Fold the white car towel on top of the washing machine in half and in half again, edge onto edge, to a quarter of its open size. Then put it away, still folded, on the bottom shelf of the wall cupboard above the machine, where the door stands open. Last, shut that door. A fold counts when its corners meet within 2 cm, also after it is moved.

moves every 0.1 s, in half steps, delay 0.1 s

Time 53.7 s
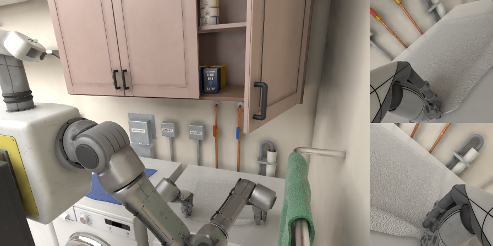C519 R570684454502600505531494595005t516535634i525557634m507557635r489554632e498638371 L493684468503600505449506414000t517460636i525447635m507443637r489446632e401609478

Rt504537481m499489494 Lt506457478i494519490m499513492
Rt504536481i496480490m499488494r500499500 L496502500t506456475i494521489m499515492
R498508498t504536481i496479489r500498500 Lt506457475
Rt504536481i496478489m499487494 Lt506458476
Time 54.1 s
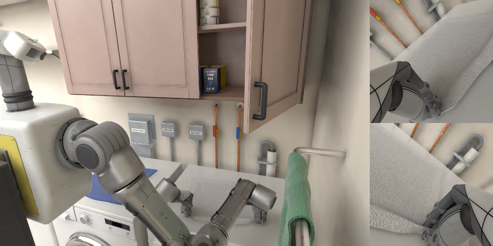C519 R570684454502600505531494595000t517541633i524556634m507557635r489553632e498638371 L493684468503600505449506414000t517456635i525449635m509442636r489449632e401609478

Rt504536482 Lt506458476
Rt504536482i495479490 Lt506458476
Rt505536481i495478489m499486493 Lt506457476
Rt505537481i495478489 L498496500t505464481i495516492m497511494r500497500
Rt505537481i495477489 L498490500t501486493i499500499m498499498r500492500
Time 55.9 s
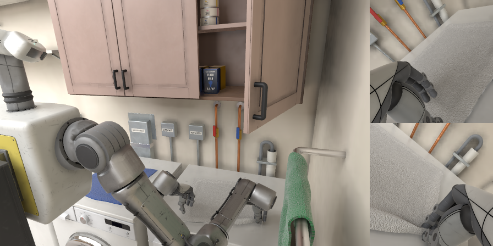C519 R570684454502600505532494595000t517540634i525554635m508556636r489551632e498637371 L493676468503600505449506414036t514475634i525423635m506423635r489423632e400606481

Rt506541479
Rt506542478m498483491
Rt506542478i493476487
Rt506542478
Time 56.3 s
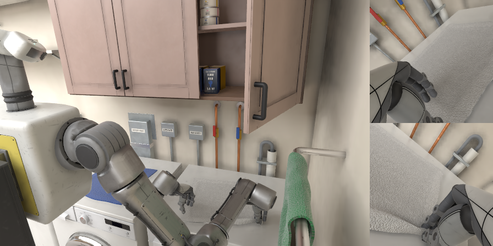C519 R570684454502600505532494595000t517540634i525554636m507556637r489551632e498637371 L493676468503600505449506414036t514475634i525423635m506423635r489423632e400606481

Rt506542478 L500500498
Rt506541478
Rt506541478
Rt506541478
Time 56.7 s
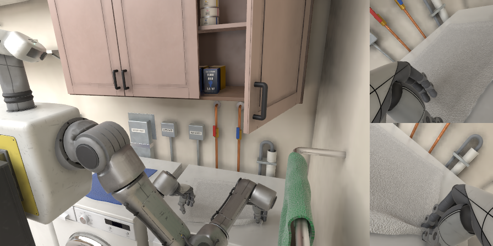C519 R570684454502600505532494595000t517541634i526554636m505554636r489551632e498637371 L493676468503600505449506414036t514475634i525423635m506423635r489423632e400606481

Rt506541478
Rt506541478 L500502498t500502499i500498500m500498500r500498500
R496508496t506541478 L505514489498500500500t500502499
Rt506541478 L510524481496500500500t500502500e516506476
Rt506541478 L510528479496500500500
R496506496t506541478 L507526487
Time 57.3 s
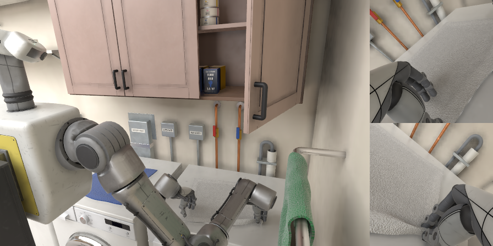C519 R571684454502600505531494595000t517541634i526554636m505554636r489551632e498637371 L495679465503600504449504414040t514477634i525421635m506421635r489421632e402607479

Rt506541478 L503524492
Rt506541478 L500520498
Rt506541478 L498510498500500500500
Rt506541478
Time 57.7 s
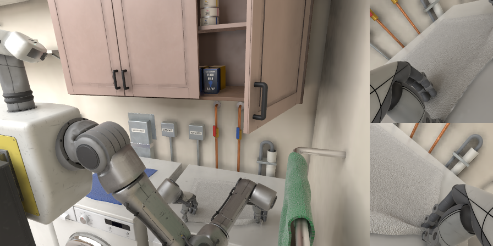C519 R571684454502600505532494595000t517541634i526554636m505554636r489551632e498638370 L496684464502600503449504414040t514478634i525421635m506421635r489421632e403609475

R496506498t506541478
Rt506541478
Rt506541478
Rt506541478 L498502500
Rt506541478
Rt506541478 L498502498
Rt506541478
Rt506541478 Lm500500501
Rt506541478 L498502500i500501501
Rt506541478
Rt506541478
Rt506541478 Lt500498500i500503500m500502500r500503499
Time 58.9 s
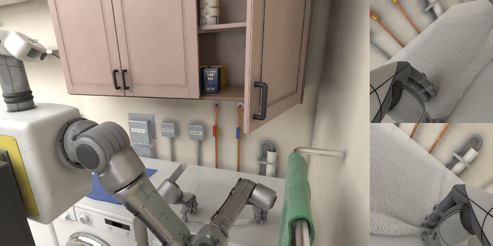C519 R570684454502600505532494595000t517541634i526554636m505554636r489551632e498638371 L496684464502600503449504414040t514477634i525422636m506422636r489421632e403609475

Rt506541478 L498504498t501495500i500506500m500505500r500506499
Rt506541478 Li500507499m500505500
Rt506541478 Lt501495500i500507499m500505500r500505500
Rt506541478 Lt501496500i500507499m500505500r500504500
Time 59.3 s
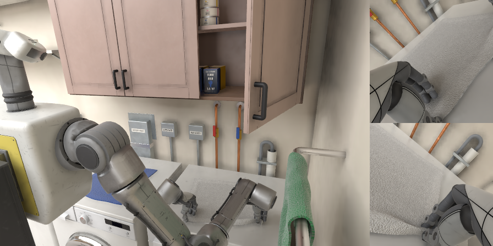C519 R570684454502600505532494595000t517541634i526554636m505554636r489551632e498638371 L496684464502600503449504414032t515474634i525427636m506426635r489426631e403609474

Rt506541478 Lt501496500i500505500m500505500r500504500
Rt506541478 Lt501496500i500505500m500505500r500504500
Rt506541478 Lt501496500i500505500m500505500r500504500
Rt506541478 Lt501496500i500506500m500505500r500504500
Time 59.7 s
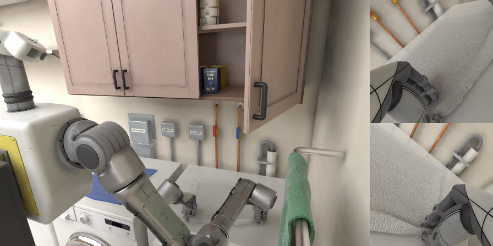C519 R570684454502600505532494595000t517541634i526554636m505554636r489551632e498638371 L496684464502600503449504414023t515470634i525432636m506431635r489431631e403609474

Rt506541478 Lt501496500i500506500m500505500r500504500
Rt506541478 Lt501496500i500506500m500505500r500504500
Rt506541478 Lt501496500i500507500m500505500r500504500
Rt506541478 Lt501496500i500507499m500505500r500504500
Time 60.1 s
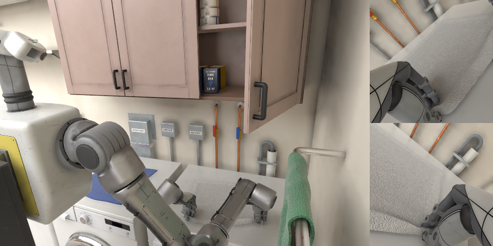C519 R570684454502600505532494595000t517541634i526554636m505554636r489551632e498638371 L496684464503600503449504414013t516466634i525438636m507436636r489436631e403609474

Rt506541478 Lt501496500i500507499m500506500r500504500
Rt506541478 Lt501496500i499507499m500506500r500504500
Rt506541478 Lt501496500m500505500r500504500
Rt506541478 Lt501495500i499505499m500506500r500504500
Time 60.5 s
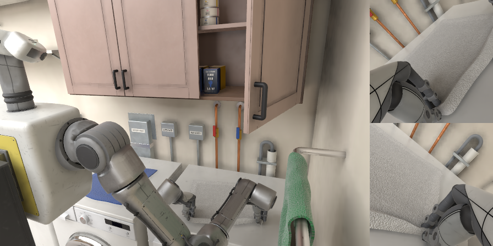C519 R570684454502600505532494595000t517541634i526554636m505554636r489551632e498638371 L496684464503600503449504414004t516463635i525444636m507441636r489441631e403609474

Rt506541478 Lt501494500m500501499r500504500
Rt506541478 Lt501490497i499507498m499504498r500506500
Rt506541478 Lt503478492i497513495m499508496
Rt506541478 Lt504468485i494520491m499512494
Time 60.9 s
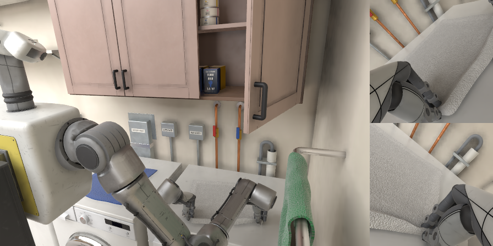C519 R570684454502600505532494595000t517541634i526554636m505554636r489551632e498638371 L496684464502600503449504414002t516462635i526445636m507442636r489446631e403609474

Rt506541478 Lt504466485m499512495
Rt506541478 Lt504467485
Rt506541478 Lt504467485
Rt506541478 Lt504467485
Rt506541478 Lt504467485
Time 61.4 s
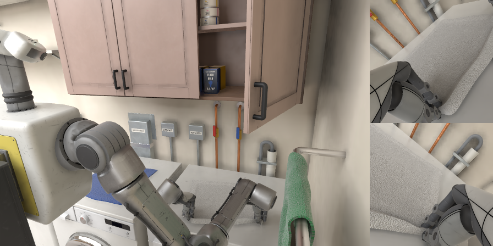C519 R570684454502600505532494595000t517541634i526554636m505554636r489551632e498638371 L496684464502600503449504414000t517461635i527447635m505444636r489449631e403609474

Rt506541478 Lt504466485m500511494
R496500496t506541478 L496500500t504466485
R494484497500502498500t506541478 L496482498t504466485
R493462495500504498500t506541478 L496458496500502500500t504467485
R493436491498508496500t506541478 L495434494500504500500t504467485
R490420483498510496500t506541478 L491420493500504500500t504467485e503466532
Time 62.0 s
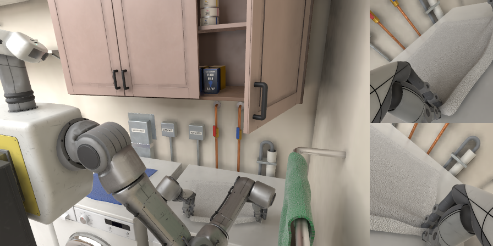C519 R570679454503600505533494594000t517541634i526554636m505554636r489551632e497638369 L496679464502600503448504415000t517461635i527447635m505445635r489449631e402608476

R485418471497512494500t506541478 L489418489500506500500t504467485e503462532
R482424462499514494500t506541478 L489424487500510500500t504467485e507450535
R477434450497516492500t506541478 L488432483500514500500t504467485e509444535
R475440444497516492500t506541478 L486440481500514502500t504467485e507450531
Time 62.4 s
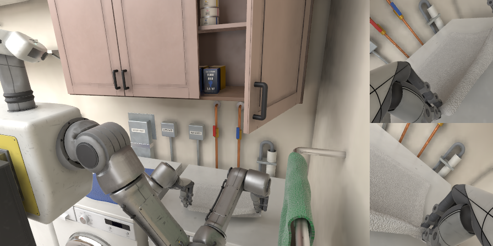C519 R568664448507600503542494591000t517541634i526554636m505554636r489551632e496638364 L494663461503600503443504418000t517461635i527447635m505445635r489449631e402600484

R472444438497516494500t506541478 L484444479500514502500t504467485e504460524
R472448436497516494500t506541478 L484448479500514500500t504467485e506454524
R472448436497516494500t506541478 L486448481498514500500t504467485e508442525
R472452440497514494500t506541478 L486452481498512500500t504467485e508450519
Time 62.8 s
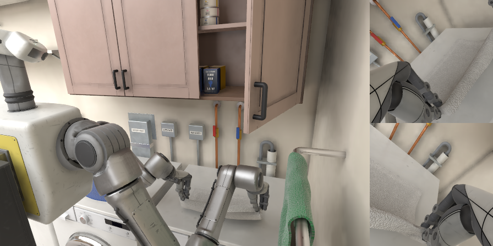C519 R563652435513599501551493585000t517541634i526554636m505554636r489551632e491639356 L492652457503600503435504424000t517461635i527447635m505445635r489449631e403591490

R479460452498512496500t506541478 L489460485500510500500t504467485e507458513
R484472463498508496500t506541478 L491470487500508500500t504467485e507466509
R490484481t506541478 L493484495t504467485
R495494492t506541478 Lt504467485
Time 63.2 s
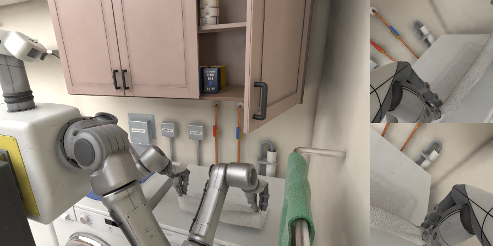C519 R559645426516599499557492582000t517541634i526554636m505554636r489551632e487639349 L490645455503600502430504428000t517460635i527447635m505445635r489449631e404581494

Rt506541478 Lt504467485
Rt506541478 Lt504467485
Rt506541478 Lt504467485
Rt506541478 Lt504467485
